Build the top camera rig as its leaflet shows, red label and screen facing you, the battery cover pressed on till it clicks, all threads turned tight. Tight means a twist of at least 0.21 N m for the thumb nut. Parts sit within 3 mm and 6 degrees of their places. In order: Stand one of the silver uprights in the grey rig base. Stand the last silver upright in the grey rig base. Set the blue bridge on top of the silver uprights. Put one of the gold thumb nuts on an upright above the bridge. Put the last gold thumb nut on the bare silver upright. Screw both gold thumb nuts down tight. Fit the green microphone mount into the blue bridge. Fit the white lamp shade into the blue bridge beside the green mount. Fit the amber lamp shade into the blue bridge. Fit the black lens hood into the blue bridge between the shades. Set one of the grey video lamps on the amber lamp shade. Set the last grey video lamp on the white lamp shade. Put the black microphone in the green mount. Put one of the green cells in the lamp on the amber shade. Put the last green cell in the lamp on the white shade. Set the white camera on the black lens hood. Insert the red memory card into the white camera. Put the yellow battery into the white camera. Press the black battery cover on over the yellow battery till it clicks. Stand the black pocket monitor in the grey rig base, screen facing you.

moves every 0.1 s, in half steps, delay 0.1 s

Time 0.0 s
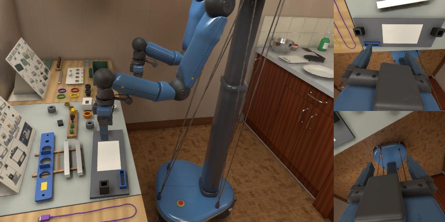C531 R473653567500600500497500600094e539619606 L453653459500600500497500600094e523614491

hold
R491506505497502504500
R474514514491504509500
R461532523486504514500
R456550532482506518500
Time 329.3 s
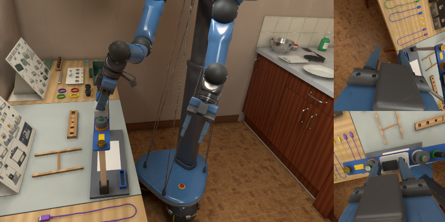C531 R445626464466594493480500598051e477590545 L531624418471581450405482527051e560625510

R495468505
R483442512500500500540
R456454534502498500540
R431486555502496500528
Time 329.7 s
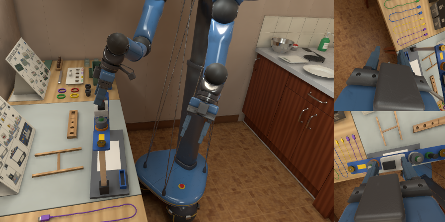C531 R441618467466594493479500598080e475590545 L531624418470581450405482527051e560625509

R418508565502494498500
R418514569502494498500
R422516571502496498500
R429518572502496500500
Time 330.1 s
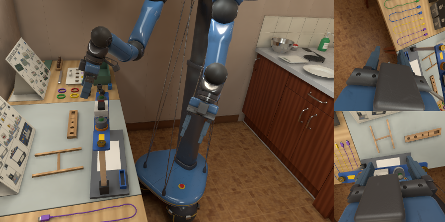C531 R423620482468594492475499597093e466599554 L531624418470581450405482527051e560625509

R433520575502494500500
R436520579502494500500
R438520583502496498500
R440520584500496498500
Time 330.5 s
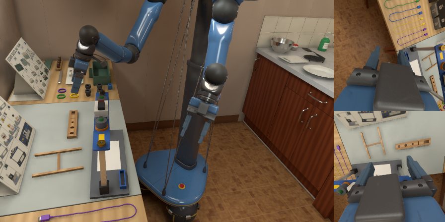C531 R408624499469595492471499596093e460608566 L531624418470581450405482527051e560625509

R442520584500494500500
R445520586500494500500
R451518589500496500500
R453518591500496500500
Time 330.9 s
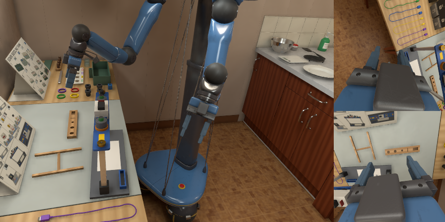C531 R396629519470595490467499594093e456615578 L531624418470581450405482527051e560625509

R455520591500494500500
R458520592500496500500
R460520594498496500500
R462520596498496500500
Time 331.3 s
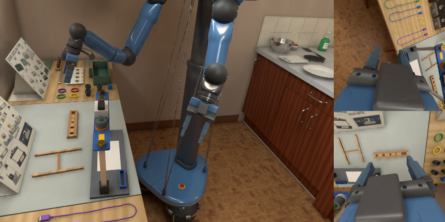C531 R387633539471595488463501593093e455620590 L531624418470581450405482527051e560625509

R466520595498496500500
R466520595496496501500
R466522595496498501500
R468524593494498501500
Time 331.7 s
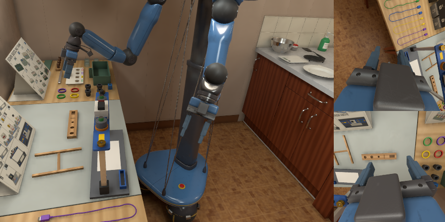C531 R379638560471594484461503592093e456624602 L531624418470581450405482527051e560625509

R467524587492500501500
R468522581494502501500
R474518564494502501500
R482512545494500501500
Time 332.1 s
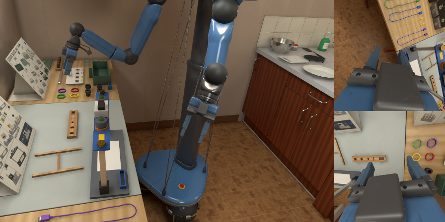C531 R372643577471593479461509592093e457626610 L531624418470581450405482527051e560625509

R491506525
hold
R500500500
hold
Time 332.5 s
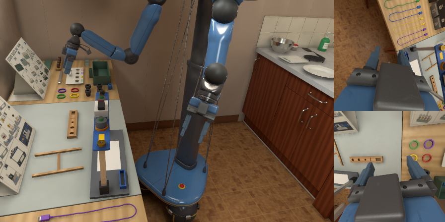C531 R371644580471593478460510591093e457626612 L531624418471581450405482527051e560625510

hold
hold
B501500501
B504501503
B509503506
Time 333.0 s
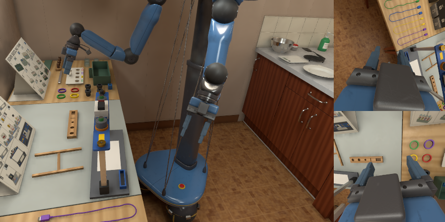C531 R371644579471593477460510591093e456626611 L531624418471581450405482527051e560625509

B515504509
B520505513
B523507516
B527508518
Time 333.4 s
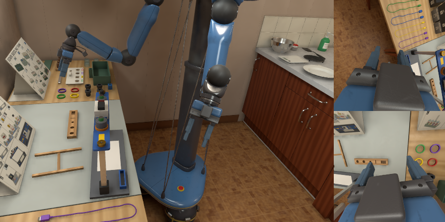C531 R367644565471593476457510590093e452626600 L534624410473581449404482523051e560625502

B530509520
B532509522
B534510523
B535510524
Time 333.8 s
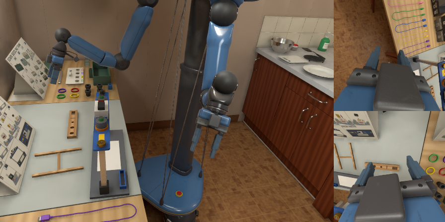C531 R363644541473593475451509587093e445626581 L540624397476581447403482517051e559625491

B535511524
B535511524
B535510523
B532509522
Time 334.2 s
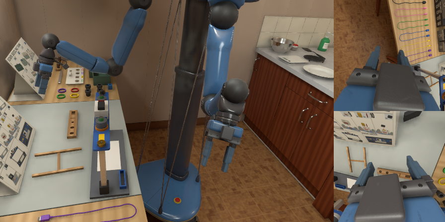C531 R360644513475593473445509583093e439626560 L547624382480582446402482510051e560625478

B529509520
B526508518
B523506515
B519505513
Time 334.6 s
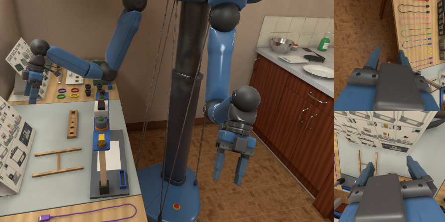C531 R360644492477593472440509580093e436626543 L553624372483582445402482504051e561625468

B515504510
B510503506
B505501503
hold
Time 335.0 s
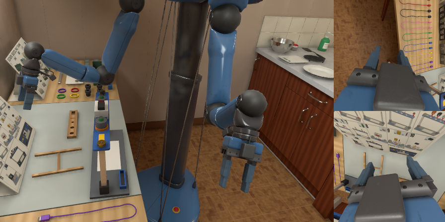C531 R360644484477593471439509578093e435626537 L556625367484582444402482502051e561625464

hold
hold
hold
hold
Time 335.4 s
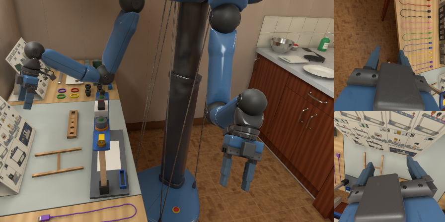C531 R360644485477593471439509578093e435626537 L556624368484581444402482502051e561625464

R475510521500498500500
R450522549498496500500
R438528567496494503500
R437528573497496504500
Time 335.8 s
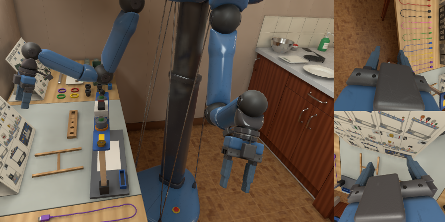C531 R351648493478592469436510576093e432625540 L556624368484582444402482502051e561625464

R437528577497496504500
R441530576497498506500
R443532576497500508500
R445532576497500508500
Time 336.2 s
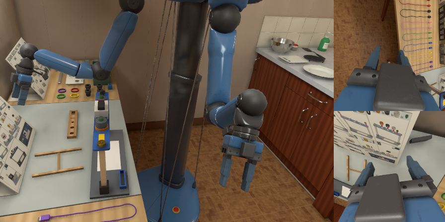C531 R339654508475591466435510575093e428625544 L556624368484581444402482502051e561625464

R446534578499502510500
R441536576500504512500
R434540565500504512500
R425542546502506512500
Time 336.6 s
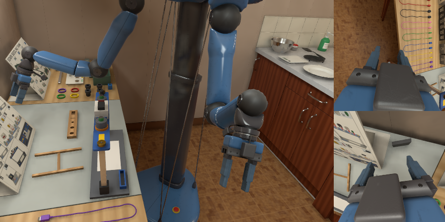C531 R324663526467588465435505576093e423622551 L556624368484581444402482502051e561625464

R423540510503506510500
R426538477503504508500
R444536461
R465534460502502502500
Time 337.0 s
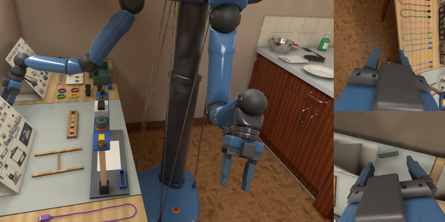C531 R309672524462586467437501578093e411615549 L556624368484581444402482502051e561625464

R482528470502502502500
R492524483
R499514494
hold
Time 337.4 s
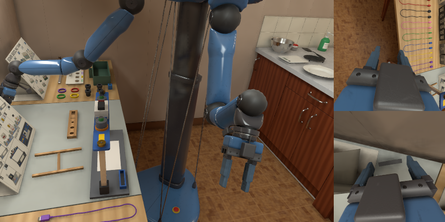C531 R306678520461587469438500578093e407612547 L556624368484581444402482502051e561625464

R500500498
R500500498
hold
hold
hold
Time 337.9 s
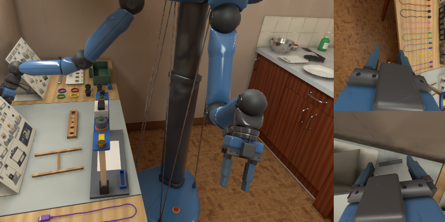C531 R306678520461587469438500578093e407612547 L556624368484581444402482502051e561625464

hold
R500520500
R500542500
R500548500
R500540500
